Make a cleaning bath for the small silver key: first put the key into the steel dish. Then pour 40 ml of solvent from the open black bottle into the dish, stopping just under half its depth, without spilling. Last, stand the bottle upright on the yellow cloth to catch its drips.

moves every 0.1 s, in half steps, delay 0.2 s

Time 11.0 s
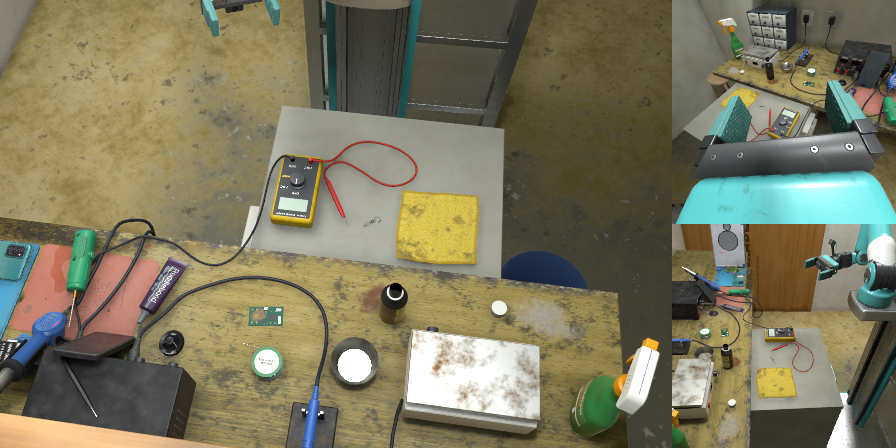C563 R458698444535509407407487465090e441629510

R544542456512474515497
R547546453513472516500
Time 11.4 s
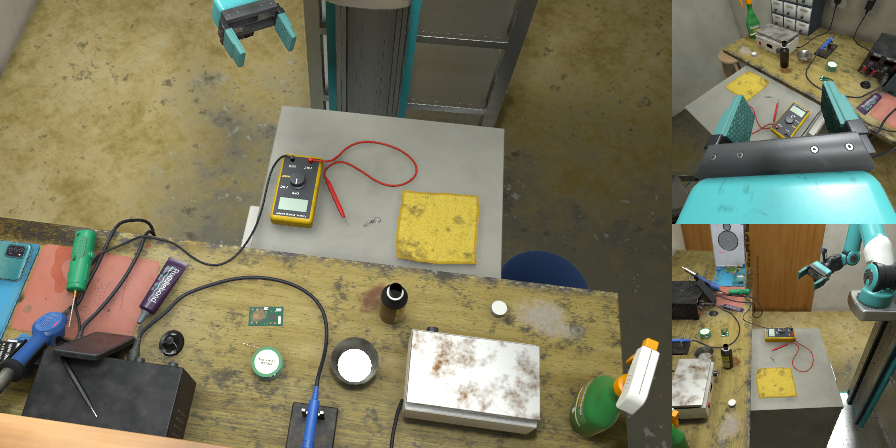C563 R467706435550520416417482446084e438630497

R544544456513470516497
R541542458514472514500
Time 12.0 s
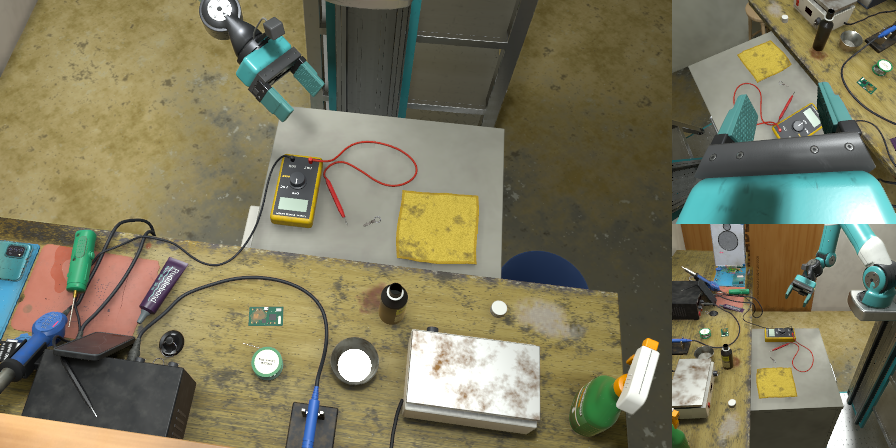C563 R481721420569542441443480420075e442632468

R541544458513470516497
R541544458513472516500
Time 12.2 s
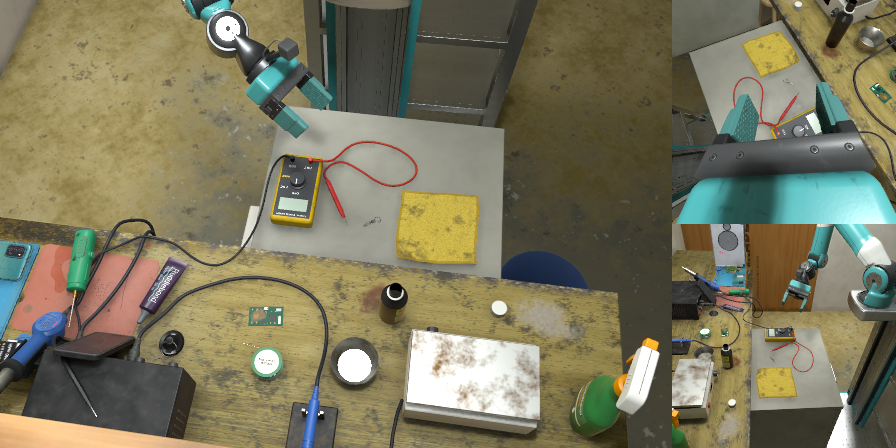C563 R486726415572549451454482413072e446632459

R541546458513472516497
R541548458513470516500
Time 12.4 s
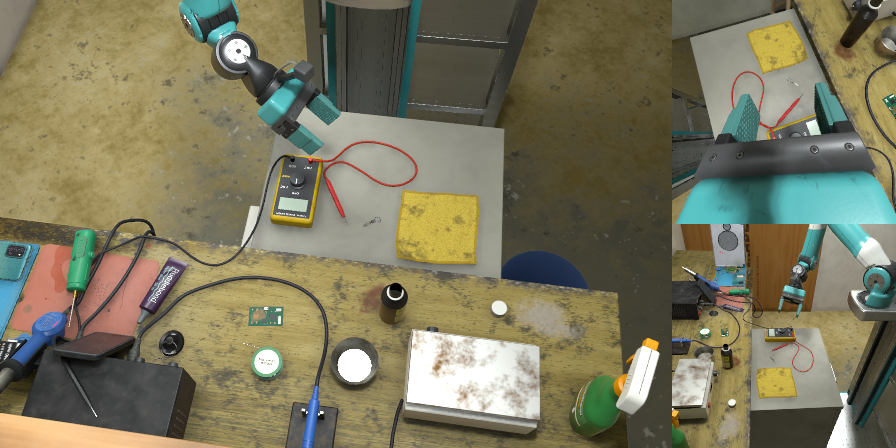C563 R491731411574555463465484408069e451633450

R540550459513472516496
R541556458512472515500
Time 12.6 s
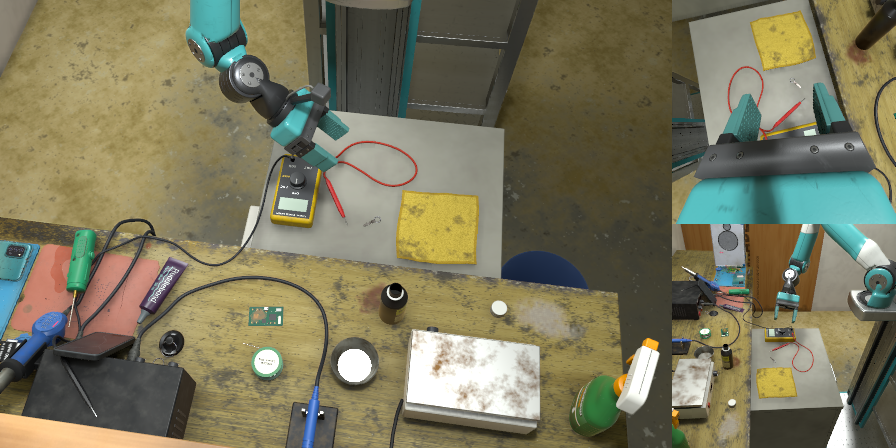C563 R495736406575561474477487404066e456635442

R544562456512472515496
R542564460512474513500
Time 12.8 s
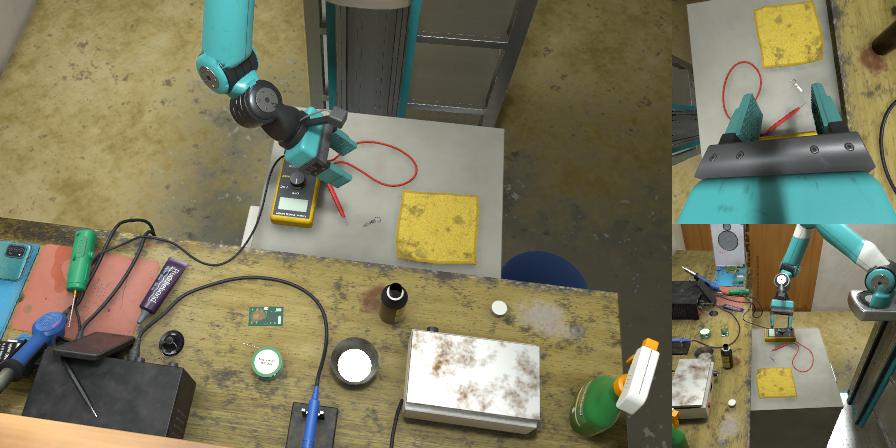C563 R500742401573567486489491401062e462638434

R538564467510478512500
R525556477505486508500
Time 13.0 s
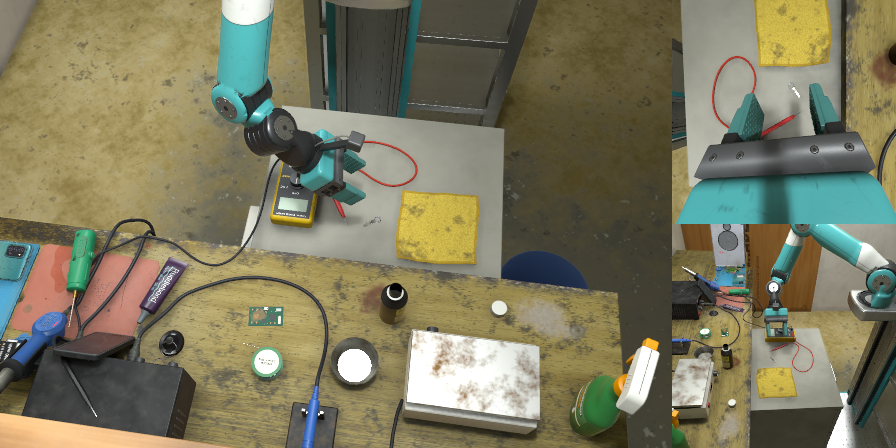C563 R505749396570571497500496400058e468643426

R517542489
R508530496500498500500
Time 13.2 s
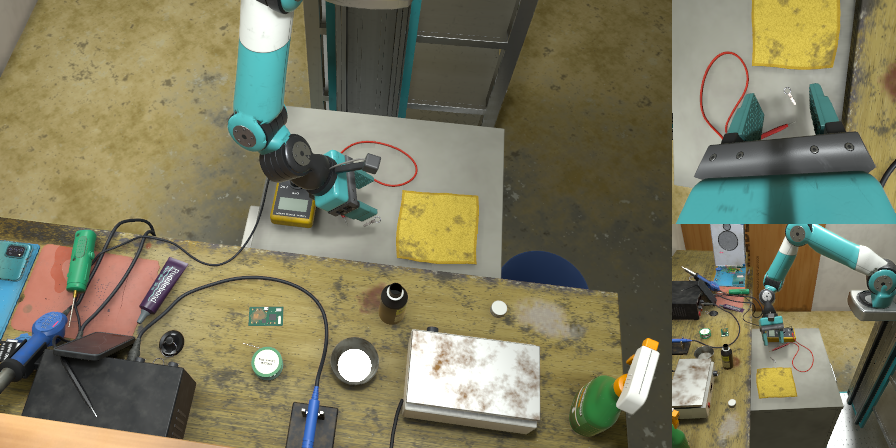C563 R508756393567574505508499400058e474649420

R504520500
hold
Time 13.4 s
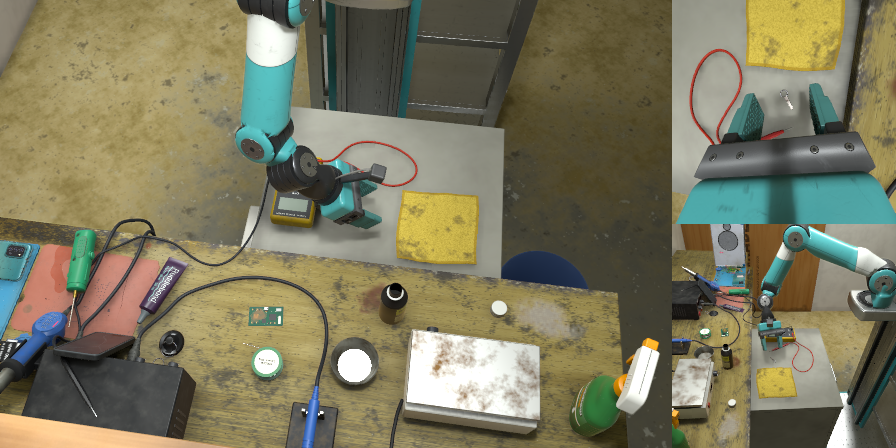C563 R510760392567574506509500400058e475654418

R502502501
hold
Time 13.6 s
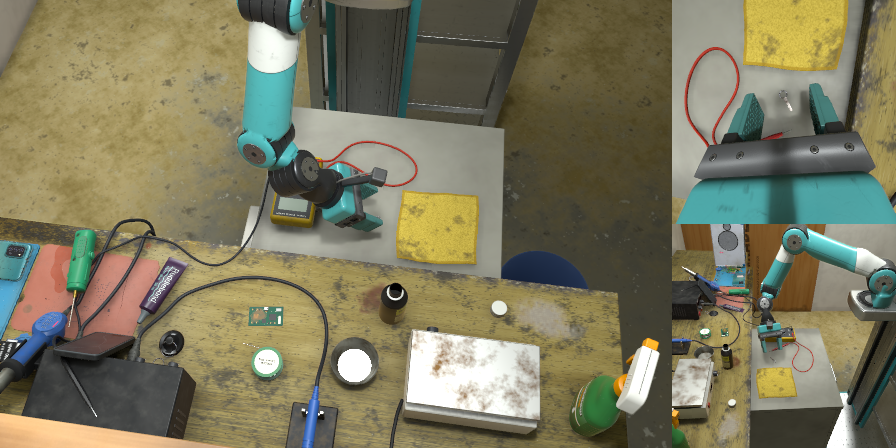C563 R510762392567574506509500400058e475656417

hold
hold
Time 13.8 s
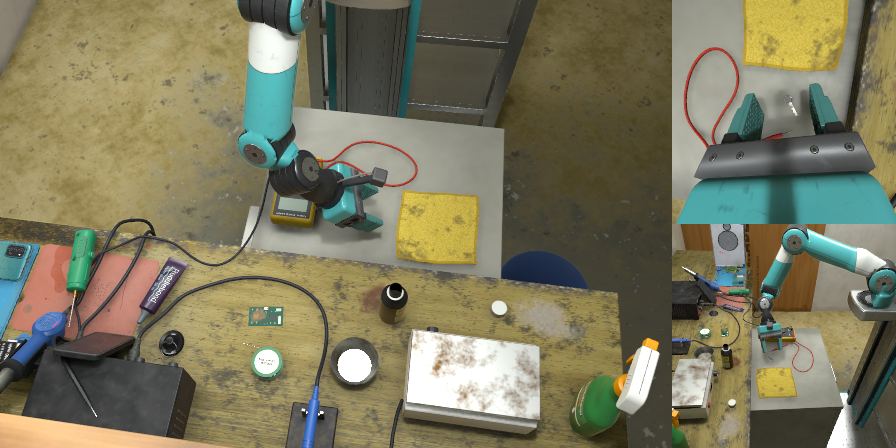C563 R510762392567574506509500400058e476656417

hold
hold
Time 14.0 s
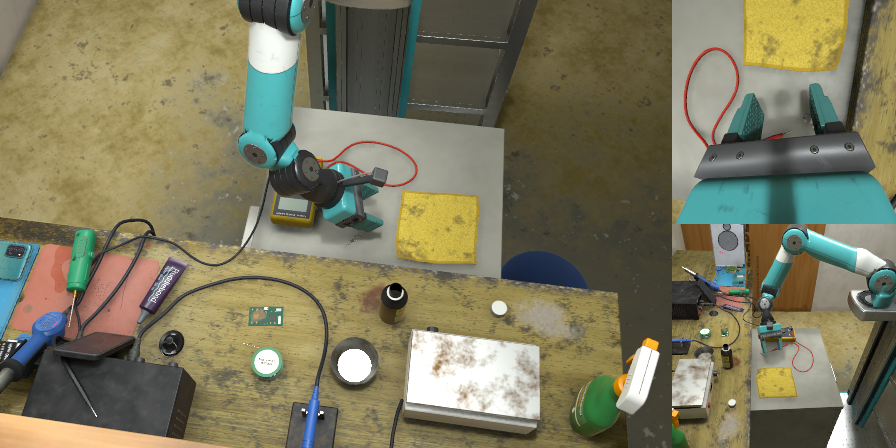C563 R510762392567574506509500400058e476656417

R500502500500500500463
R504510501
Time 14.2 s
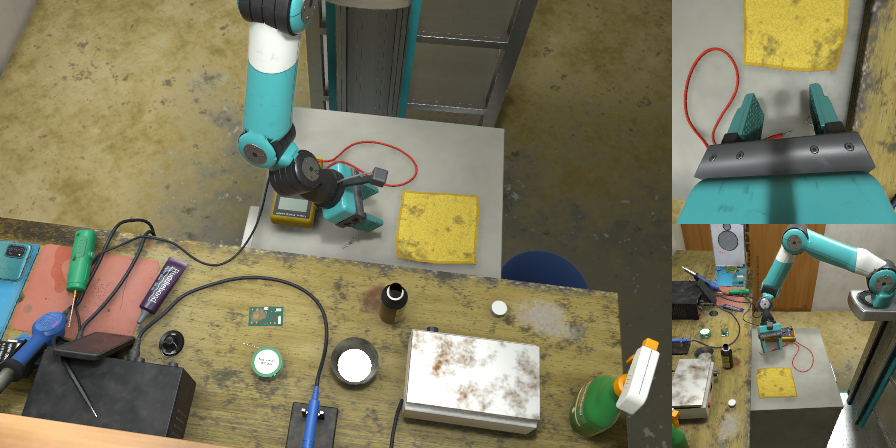C563 R510762392567574506509500400058e476656417

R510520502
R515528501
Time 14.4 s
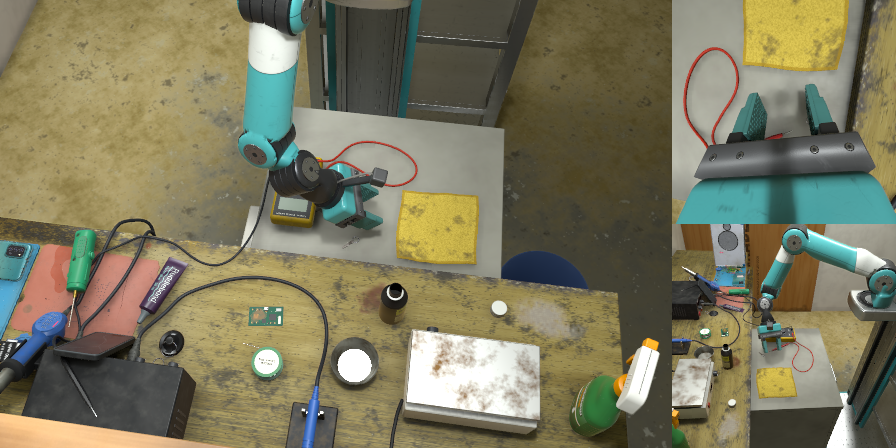C563 R510763392567574506509500400039e475656417

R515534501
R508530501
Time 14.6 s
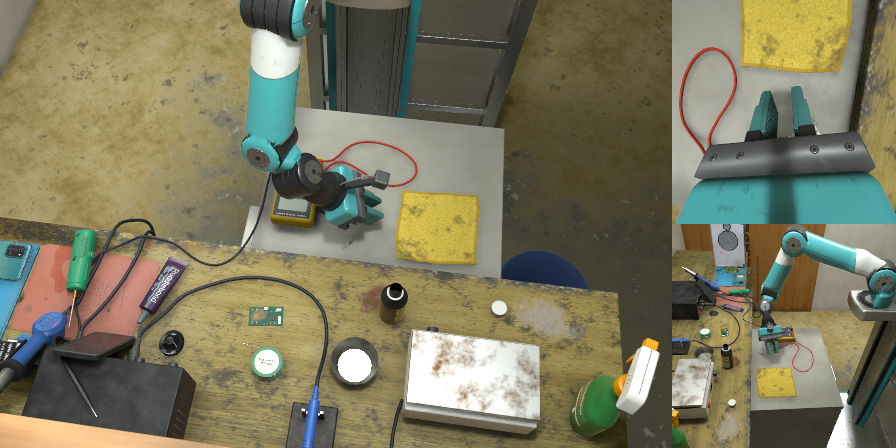C563 R512765392567574506509500400021e476658416

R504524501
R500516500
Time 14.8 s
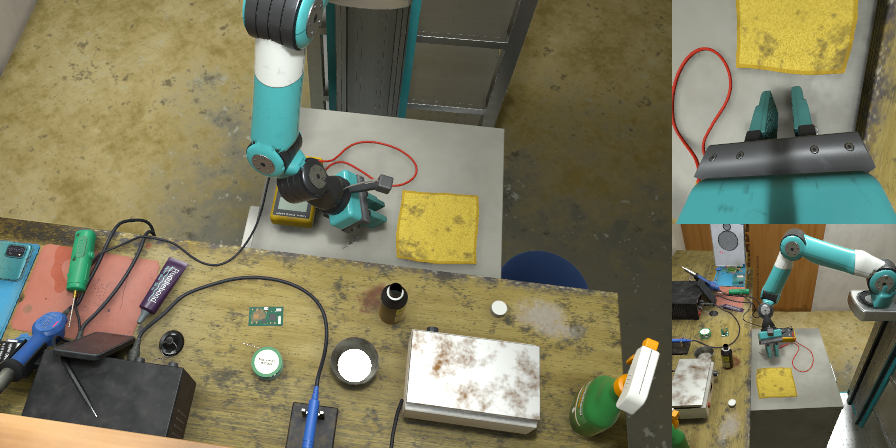C563 R513769392567574506509500400021e477661415

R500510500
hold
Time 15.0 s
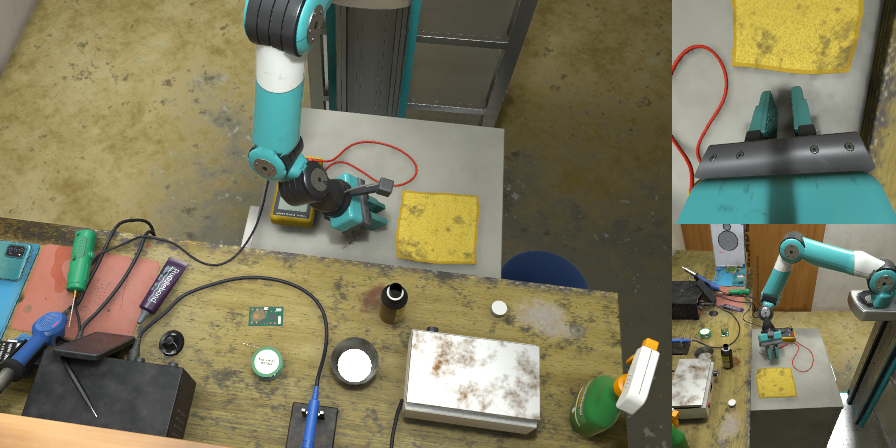C563 R513771393567574506509500400021e477664414

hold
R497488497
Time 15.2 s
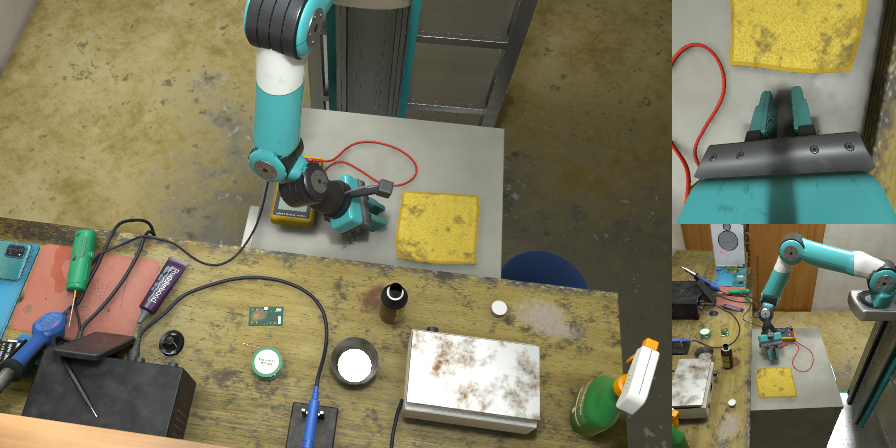C563 R513772393567574506509500400021e477665414

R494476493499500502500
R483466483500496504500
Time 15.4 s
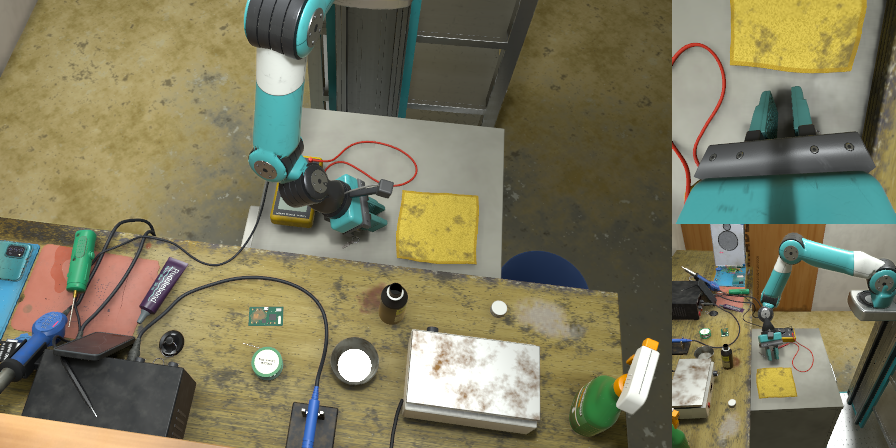C563 R513772393567574506509500400021e477665414

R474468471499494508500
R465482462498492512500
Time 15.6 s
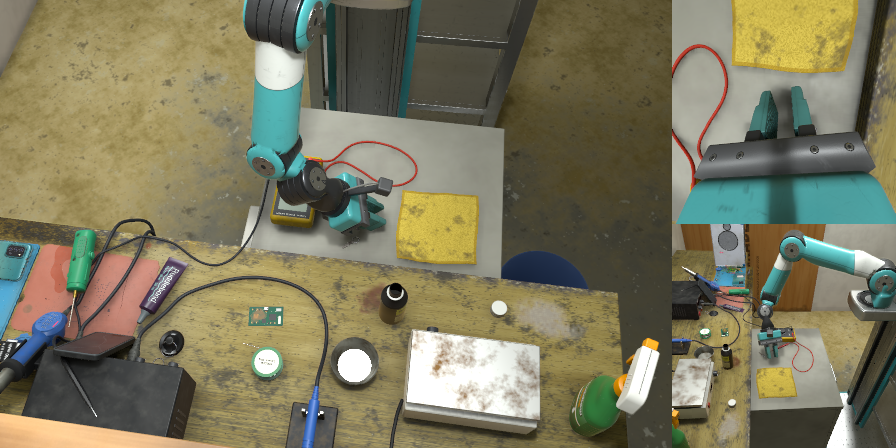C563 R512769392566575506510500400021e477662415

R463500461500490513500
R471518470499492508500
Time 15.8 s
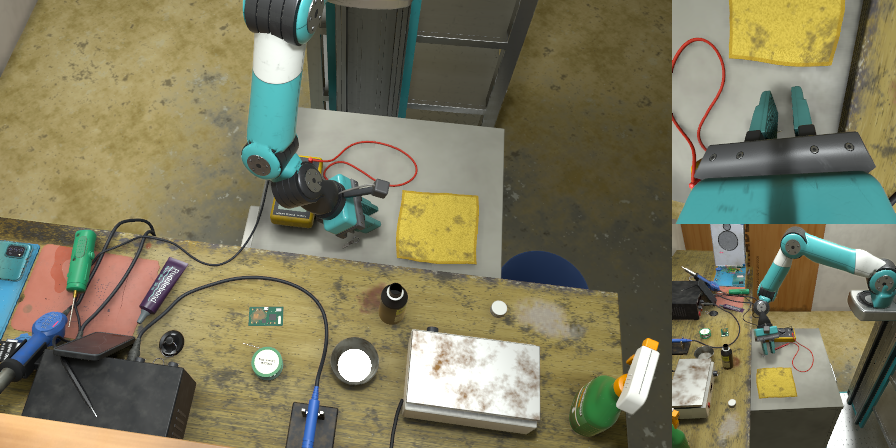C563 R509765388563577507512500401021e477659415

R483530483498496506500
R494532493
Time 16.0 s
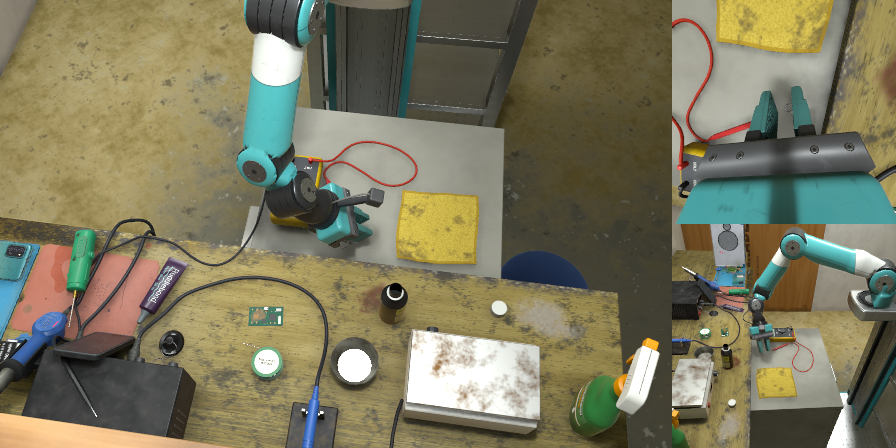C563 R505766383559580510516500401021e477660415

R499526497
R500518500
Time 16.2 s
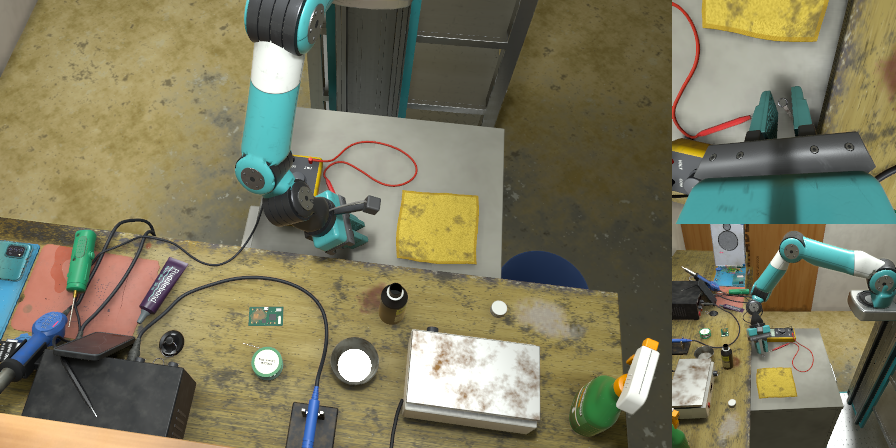C563 R503770382558581510517500401021e477663414

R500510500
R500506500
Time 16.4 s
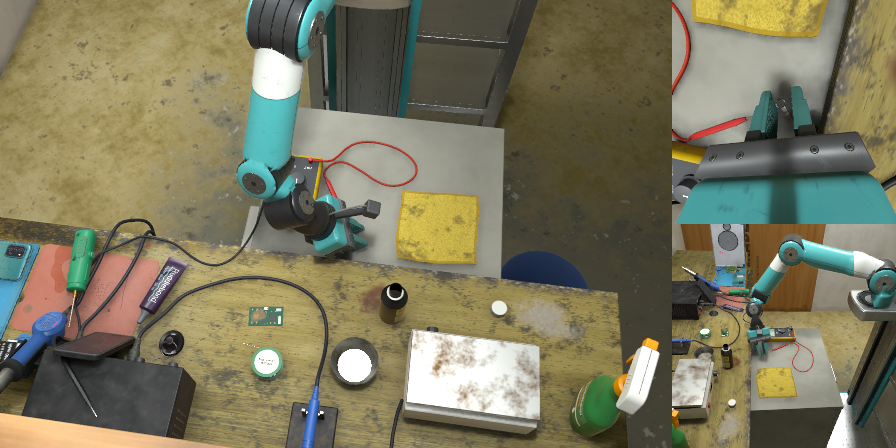C563 R503772382558581510517500401021e477666414

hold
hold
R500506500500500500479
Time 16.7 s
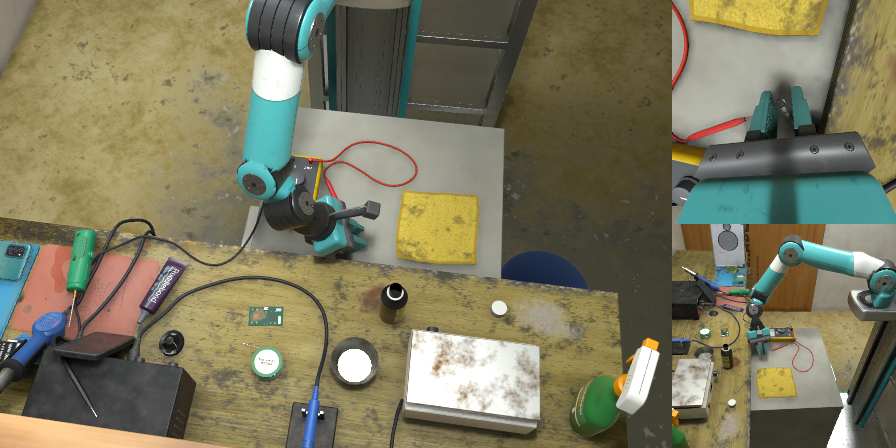C563 R503773382558581510517500401021e477667414

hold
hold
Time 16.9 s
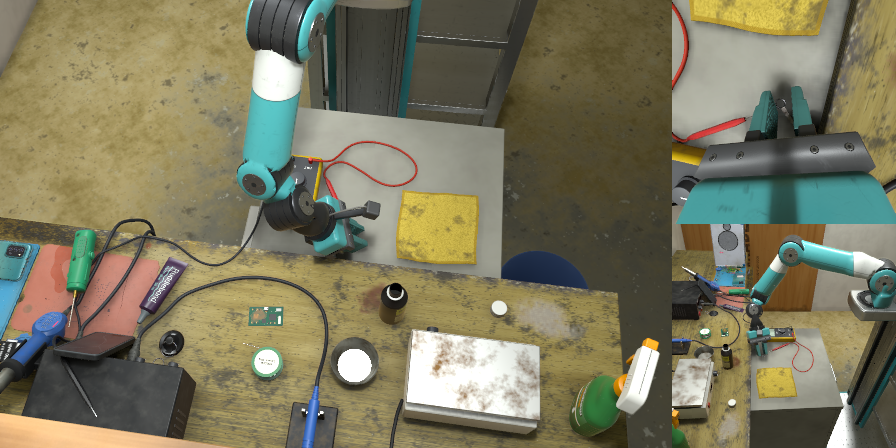C563 R503773382558581510517500401020e477667414

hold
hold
